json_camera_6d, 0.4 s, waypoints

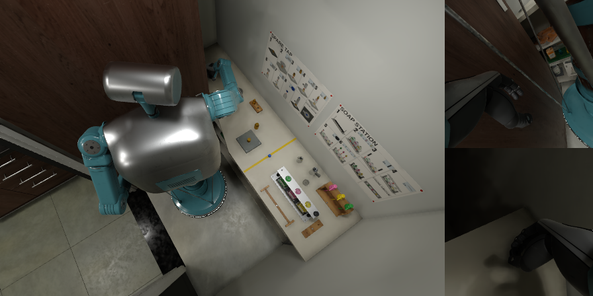R -78 -476 1554, -1 32 95, -71 -67 22, 15, tips 15 30 124, 25 60 125, 5 61 125. L -422 58 1451, 4 31 95, -38 88 -28, 45, tips 15 -17 124, 24 -76 125, 7 -77 125. Base. Camera 2169, -2 -34 -94
{"right": {"position": [-0.078, -0.476, 1.554], "rotation": [-0.709, 0.667, -0.230, -0.706, -0.673, 0.223], "gripper": 0.015, "thumb": [0.015, 0.030, 0.124], "index": [0.025, 0.060, 0.125], "middle": [0.005, 0.061, 0.125]}, "left": {"position": [-0.422, 0.058, 1.451], "rotation": [0.924, 0.351, -0.151, -0.381, 0.882, -0.276], "gripper": 0.045, "thumb": [0.015, -0.017, 0.124], "index": [0.024, -0.076, 0.125], "middle": [0.007, -0.077, 0.125]}, "base": [0.000, 0.000, 0.000]}

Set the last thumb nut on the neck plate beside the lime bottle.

{"right": {"position": [-0.064, -0.469, 1.517], "rotation": [-0.743, 0.633, -0.216, -0.669, -0.706, 0.234], "gripper": 0.000, "thumb": [0.017, 0.053, 0.115], "index": [0.022, 0.047, 0.121], "middle": [0.005, 0.049, 0.119]}, "left": {"position": [-0.422, 0.058, 1.451], "rotation": [0.924, 0.351, -0.151, -0.381, 0.882, -0.276], "gripper": 0.045, "thumb": [0.015, -0.017, 0.124], "index": [0.024, -0.077, 0.125], "middle": [0.007, -0.077, 0.125]}, "base": [0.000, 0.000, 0.000]}
